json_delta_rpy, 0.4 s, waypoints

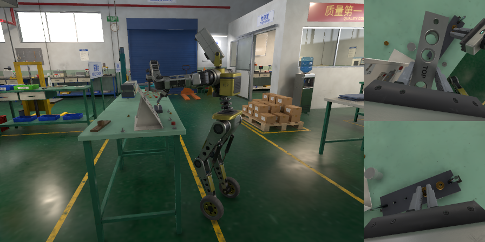R 631 61 75, 47 33 -82, 57 -82 -1, 12. L 534 228 220, 23 -10 -97, -41 -91 0, 50. Base. Camera -716 1531 424, 57 -78 -26, -81 -58 -2

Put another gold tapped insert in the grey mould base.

{"right": {"position": {"x": 6.5, "y": -4.7, "z": -11.1}, "rotation": {"roll": -0.1, "pitch": -0.5, "yaw": -0.4}, "grip": 0.00}, "left": {"position": {"x": -1.8, "y": -0.2, "z": 6.5}, "rotation": {"roll": 0.0, "pitch": -0.2, "yaw": 0.0}, "grip": 0.35}, "base": {"forward": -0.3, "left": 0.0, "turn_left": 0.0}}
